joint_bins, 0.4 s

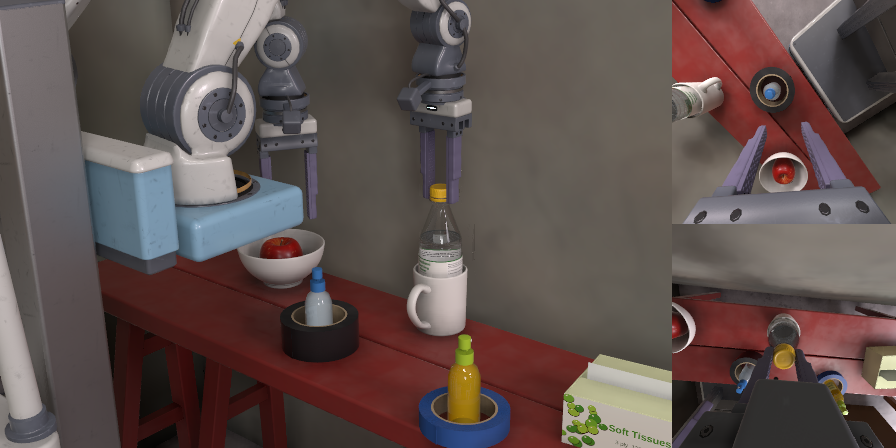R joints 10 28 117 0 36 -10, 657 -252 715, 0 0 -100, 0 -100 0, 31. L joints -52 28 122 0 30 110, 500 -100 696, 0 0 -100, -84 54 0, 50. Torso joints 501. Camera -406 -1051 1134, 68 65 -33, 68 -73 -4

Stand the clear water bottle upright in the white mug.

128 128 128 128 127 128 195 128 128 128 128 128 128 160 128
